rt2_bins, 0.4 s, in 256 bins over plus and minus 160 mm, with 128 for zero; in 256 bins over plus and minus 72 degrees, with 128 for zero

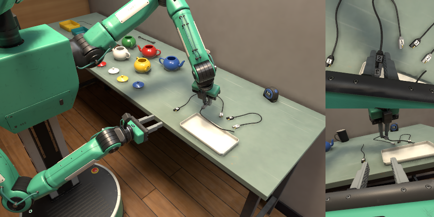R 395 331 99, 9 99 -10, 100 -9 0, 45. L 441 605 85, -8 37 -93, 98 20 0, 16. Camera 956 -152 759, -57 53 -63, 68 73 0

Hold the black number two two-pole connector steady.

0 130 162 118 127 127 129 150 114 73 121 129 128 112 255
